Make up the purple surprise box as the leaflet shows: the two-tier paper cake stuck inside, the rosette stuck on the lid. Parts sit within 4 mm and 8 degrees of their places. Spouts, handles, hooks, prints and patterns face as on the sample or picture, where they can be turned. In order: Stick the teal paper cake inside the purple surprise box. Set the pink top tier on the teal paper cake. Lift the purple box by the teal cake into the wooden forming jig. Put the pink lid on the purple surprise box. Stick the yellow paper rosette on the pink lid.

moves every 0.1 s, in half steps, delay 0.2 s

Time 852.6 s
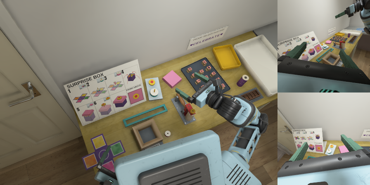C564 R555713368438532571575500566110e643751335 L487730294539511592585533460110e454795213

hold
R500492500 L500492500e490488492
R501476498e507474496 L502476499e474466482
R501460498502500501500e511458493 L501460498501500502500e471444477
R501450498e511446493 L501450498e473436476
R502450499e509442494 L500450500e479436477
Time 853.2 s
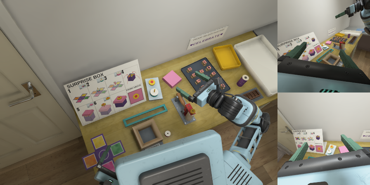C564 R556709368437532571575499566110e644748335 L488726294539511592585534460110e452791212

R500460500e509448494 L500460500e486442473
R499476502498500499500e506464492 L498476501499500498500e494458469
R497496503e505482495 L497496503e496480476
hold
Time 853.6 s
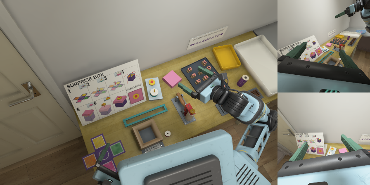C564 R556699367437531571575499566110e646736333 L488716294539511592585534460110e447777207

hold
hold
hold
R492528510497496497496
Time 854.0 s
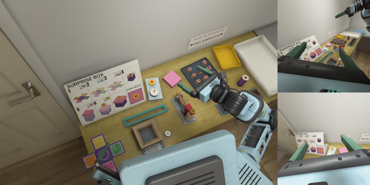C564 R555699368438532571575500566110e647734333 L487716294539511592585533460110e446774204

R480562520494492493491
R474584528493490489500
R473592530493490488495
R471598531491490488500
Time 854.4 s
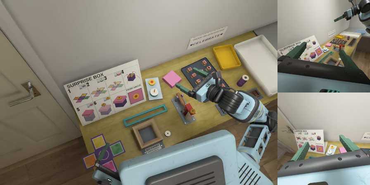C564 R553708371436536568572499569101e646737332 L487716294539511592585534460110e446774204

R471600531491488488495
R471600531491488488500
R471600531491488490494e498508499
R471598531491488490500e493502504
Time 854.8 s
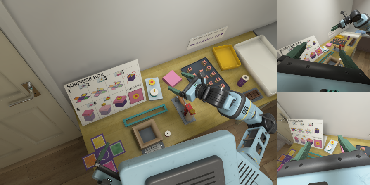C564 R546729378434547559566497575091e646743330 L487716294539511592585534460110e446774204

R473596530491488488495e490494511
R472596528491488488500e483496515
R470598529491490488495e474512517
R471596531493490488500e461530517
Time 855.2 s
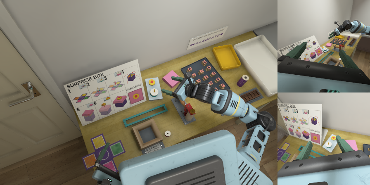C564 R540751385434556550559497581080e645743331 L487716294539511592585534460110e446774204

R472594528493488488495e456542512
R477576523494490491500e463536508
R484556517494492493500e474512511
R487546514495494495500e486480518
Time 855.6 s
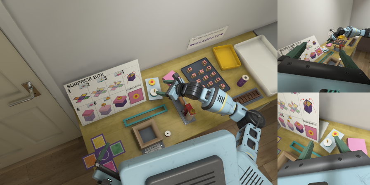C564 R534771391435565540552498586070e637749334 L487716294539511592585534460110e446774204

R487542514497496495496e490456525
R490538511497496495500e490454525
R494528508497496497500e491460521
R493524506497498497500e490466517
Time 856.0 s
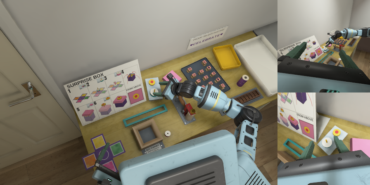C564 R530782395437569535548499588066e633746338 L487716294539511592585534460110e446774204

R496520507499498496500e488466516
R493522506499496498500e488464516
R496522507498496499500e484460519
R499516504497498497500e487470514
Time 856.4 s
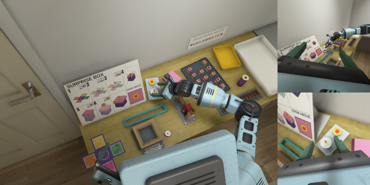C564 R529787396437571533546499589066e631739342 L487716294539511592585534460110e447774204

R501506504
hold
hold
R496512499500500500497
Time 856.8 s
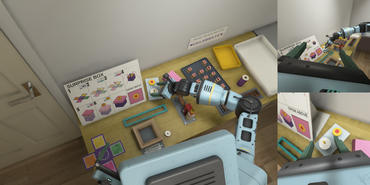C564 R529789397438572531545500589066e629733345 L487716294539511592585534460110e446774204

R494526500
R492538502500502500497
R495540503
R496536501500500500497e488506503
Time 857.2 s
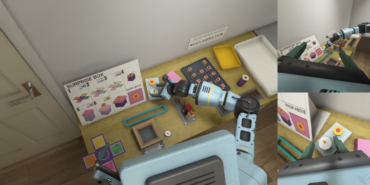C564 R528793397438572531545500589060e627734345 L487716294539511592585534460110e446774204

R498526501
R501512502501500502497
hold
hold
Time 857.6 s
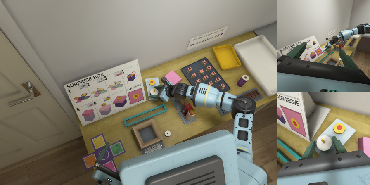C564 R527800398438572531545500589054e625736345 L487716294539511592585534460110e446774204

hold
R499500498499500498497
hold
R500500500500500500497
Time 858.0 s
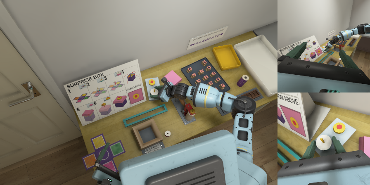C564 R527800398438572531545500589051e625736345 L487716294539511592585534460110e446774204

hold
R500500500500500500497
hold
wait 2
R501478496
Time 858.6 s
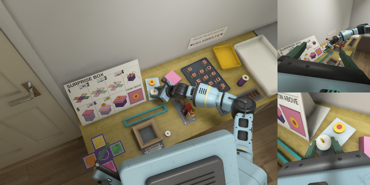C564 R527800398438572531545500589047e625736345 L487716294539511592585534460110e446774204

R503456487
R509440463
R506438436498498501500
R481454420498496501500
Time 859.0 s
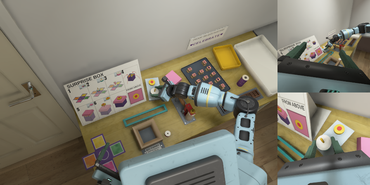C564 R527794395438572532545500589047e627734345 L487716294539511592585534460110e446774204

R451478412500492500500
R433494410500492500500
R425502412500492500500
R423504415500492500500
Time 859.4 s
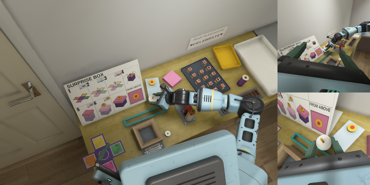C564 R522786378437572529542500591047e630731344 L487716294539511592585534460110e447774204

R424504417500490500500e438526517
R426504416500490500500
R425504414500492500500
R425504414500492500500
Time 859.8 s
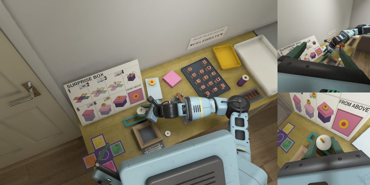C564 R505787360435572525536500593047e619738347 L487716294539511592585534460110e446774204

R423504415500492500500
R423504415500492500500
R426504416500490500500
R426504416500490500500
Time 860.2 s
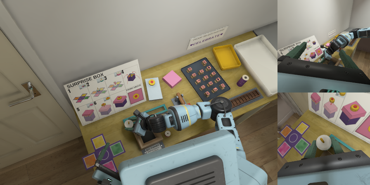C564 R488788341434572521531500595047e602745349 L487716294539511592585534460110e446774204

R426504416500492500500
R425504414500492500500
R428508418500492500500
R432522423501492502500
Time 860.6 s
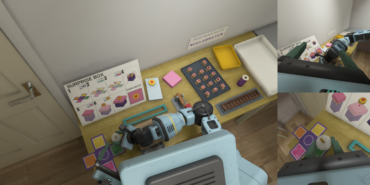C564 R472789323433572517524500597047e582751346 L487716294539511592585534460110e446774204

R441538433501494502500
R465548455500496500500
R487542483
R499526496
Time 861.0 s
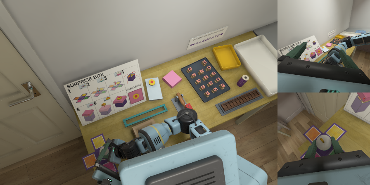C564 R458795307432572513519500598047e564757338 L487716294539511592585534460110e446774204

R500510500
hold
hold
R500510500
